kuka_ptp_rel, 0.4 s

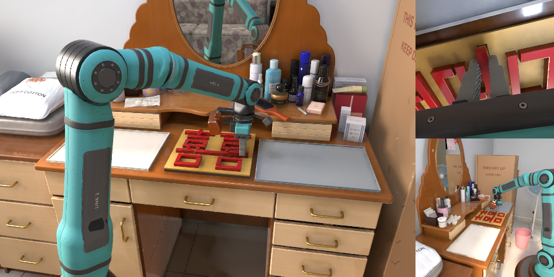R joints 38 7 109 0 65 -124, 561 -384 42, 0 1 -100, -100 6 0, 13. Camera -555 -415 696, 87 12 -48, 13 -99 -2

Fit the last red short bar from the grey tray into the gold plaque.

PTP_REL {A1 0.01, A2 0.28, A3 0.55, A4 0.00, A5 -0.83, A6 -0.01}
GRIP(0.0)
